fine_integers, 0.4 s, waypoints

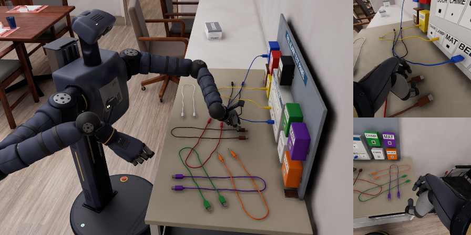R 440 -250 224, 3 50 -86, 100 -7 0, 14, tips 18 26 107, 18 67 108, 6 43 75, -10 40 67, -21 39 59. L 610 298 22, 48 19 -86, 37 -93 0, 14, tips 18 -27 107, 18 -68 108, 6 -43 74, -10 -40 66, -21 -39 60. Base. Camera 949 -910 941, -40 72 -57, 88 47 -4
44022,-24959,22383,-20008,-18597,-5356,1430,1750,2613,10658,1760,6742,10784,609,4344,7454,-988,4001,6658,-2129,3904,5916,61045,29839,2216,-28803,-5541,-7935,1377,1765,-2655,10670,1755,-6754,10761,571,-4309,7399,-973,-3994,6611,-2127,-3917,5957,0,0,0

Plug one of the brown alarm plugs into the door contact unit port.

44079,-24874,22382,-20017,-18597,-5289,1431,1753,2591,10668,1672,6795,10779,607,4356,7507,-979,4036,6619,-2060,3899,5921,61522,29956,-236,-28910,-5405,-8032,1361,1757,-2637,10671,1754,-6758,10755,664,-4298,7358,-974,-3996,6626,-2099,-3927,5979,0,0,2
